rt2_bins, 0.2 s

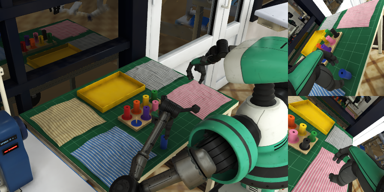R 511 -262 950, -1 0 -100, 100 1 -1, 38, tips 15 20 124, 24 73 125, 7 73 125, -10 41 66, -22 39 60. L 393 66 888, -1 -1 -100, -82 57 0, 52, tips 15 -13 125, 23 -80 126, 6 -80 125, -10 -40 66, -21 -39 60. Base. Camera -272 853 1764, 58 -58 -57, -68 -73 4

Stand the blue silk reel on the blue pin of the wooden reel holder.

0 128 128 128 128 128 128 152 128 128 128 128 128 128 128 128 128 128 128 128 128 128 128 128 128 127 128 128 128 117 128 128 128 128 128 128 128 128 128 128 128 128 128 128 128 128 128 128
